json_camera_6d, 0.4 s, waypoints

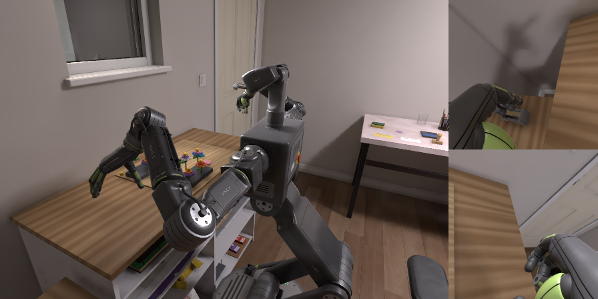R 102 -209 1504, -1 92 40, -40 -37 84, 19, tips 17 23 106, 17 71 108, 6 43 74, -10 40 66, -21 39 60. L -301 108 753, -1 92 39, 97 -8 22, 96, tips 15 12 123, 21 -106 124, 4 -106 125, -13 -107 122, -28 -104 102. Base. Camera 637, 1 -92 -40
{"right": {"position": [0.102, -0.209, 1.504], "rotation": [-0.915, 0.149, -0.375, -0.403, -0.366, 0.839], "gripper": 0.019, "thumb": [0.017, 0.023, 0.106], "index": [0.017, 0.071, 0.108], "middle": [0.006, 0.043, 0.074], "ring": [-0.010, 0.040, 0.066], "little": [-0.021, 0.039, 0.060]}, "left": {"position": [-0.301, 0.108, 0.753], "rotation": [-0.233, -0.385, 0.893, 0.972, -0.081, 0.219], "gripper": 0.096, "thumb": [0.015, 0.012, 0.123], "index": [0.021, -0.106, 0.124], "middle": [0.004, -0.106, 0.125], "ring": [-0.013, -0.107, 0.122], "little": [-0.028, -0.104, 0.102]}, "base": [0.000, 0.000, 0.000]}

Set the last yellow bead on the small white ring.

{"right": {"position": [0.102, -0.209, 1.504], "rotation": [-0.915, 0.150, -0.374, -0.403, -0.367, 0.839], "gripper": 0.019, "thumb": [0.016, 0.023, 0.107], "index": [0.017, 0.071, 0.108], "middle": [0.006, 0.043, 0.074], "ring": [-0.010, 0.040, 0.066], "little": [-0.021, 0.039, 0.060]}, "left": {"position": [-0.301, 0.109, 0.753], "rotation": [-0.233, -0.385, 0.893, 0.972, -0.080, 0.219], "gripper": 0.096, "thumb": [0.015, 0.012, 0.123], "index": [0.021, -0.106, 0.124], "middle": [0.004, -0.106, 0.125], "ring": [-0.013, -0.107, 0.122], "little": [-0.028, -0.104, 0.102]}, "base": [0.000, 0.000, -0.244]}
